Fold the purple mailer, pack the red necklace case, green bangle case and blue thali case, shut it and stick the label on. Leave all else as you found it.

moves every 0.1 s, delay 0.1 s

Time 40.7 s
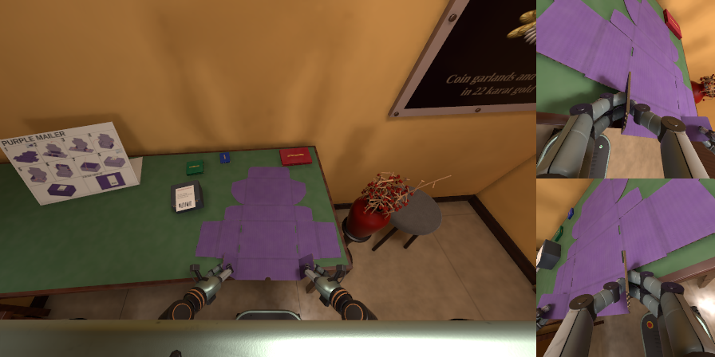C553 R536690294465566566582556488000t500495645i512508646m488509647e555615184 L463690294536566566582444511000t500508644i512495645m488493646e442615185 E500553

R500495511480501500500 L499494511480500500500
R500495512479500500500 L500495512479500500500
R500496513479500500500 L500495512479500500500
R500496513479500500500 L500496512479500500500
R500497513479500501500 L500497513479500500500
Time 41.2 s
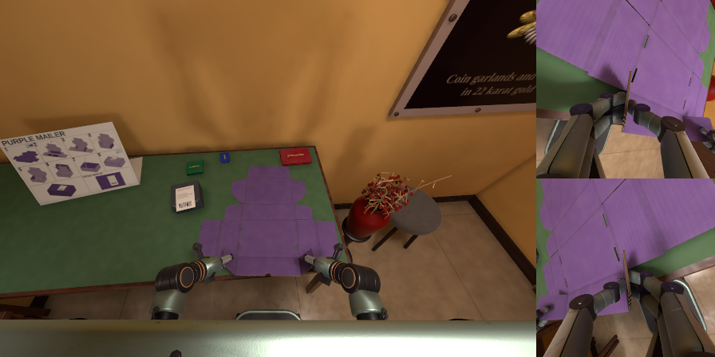C553 R536688299466585539582548468000t500495645i512508645m488509647e554622196 L463688299536585539582452530000t500508644i512495645m488493647e442622197 E500553

R500498513479499501500 L501498513479500499500
R500499513479499500500 L501499513479501499500
R498499514479500500500 L502499513479501500500
R495499515479500501500 L504499514479500500500
R494500515480499501500 L507500515479500499500t500474484i500519491m500526485
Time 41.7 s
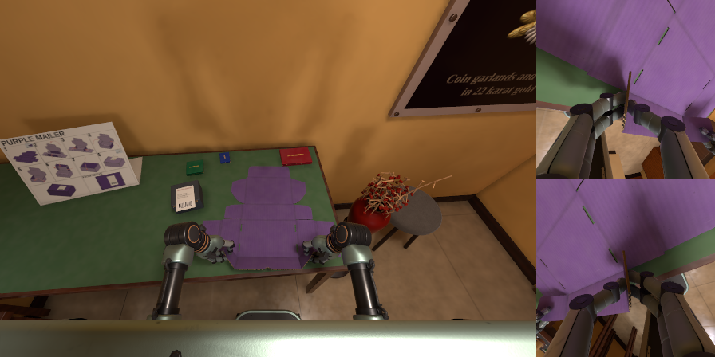C553 R536688305465594505581532452000t500495645i512508645m488509647e555630220 L463688305535594505582467546000t500507644i512495645m488493647e442630221 E500553

R492502514480499501500 L508502515480501499500
R491504514479500501500t500527482m500473485 L509504514480501499500
R491506513479500501500 L509506513479500499500i500517491m500528483
R490508512480500501500i500481490m500472484 L510508512479500499500
R489509510480500501500 L511509510480500499500
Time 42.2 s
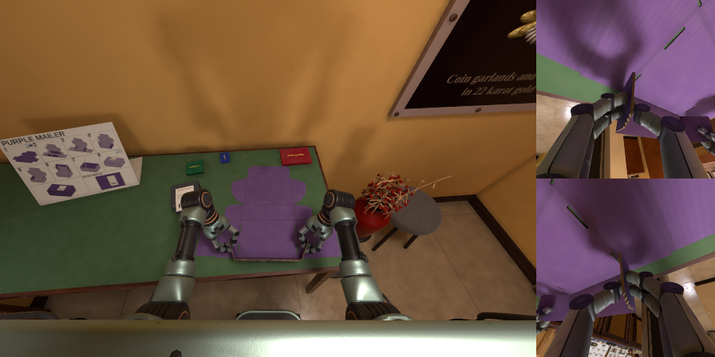C553 R533689312466589470582513444000t500495645i512507645m488511647e554630248 L465688313534589469583487555000t500508644i512496645m488491647e444630248 E500553

R491507505485501501500 L510507505486499499500i500515492
R493504499i500483491m500470484 L507505499494499499500
Li500514493m500529485
Lm500531483
hold
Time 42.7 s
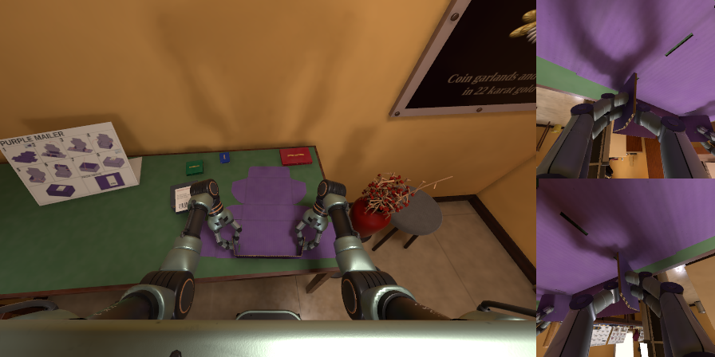C554 R532690314466583455582503443000t500495645i512506644m488512646e554625262 L467690314533583455583497555000t500508644i512497644m488490647e445625263 E500553

hold
Rt500517491i500490496m500480492 L506503499t500483491i500509496m500520491
R494502499t500503498i500498499m500496499 Lt500497499i500502500m500504499
R493501499t500499500i500501500m500501500 L507502498500498499500t500501500i500499500m500499500
R494501499t500498500i500503500m500502500 L506502498t500502500i500497500m500498500
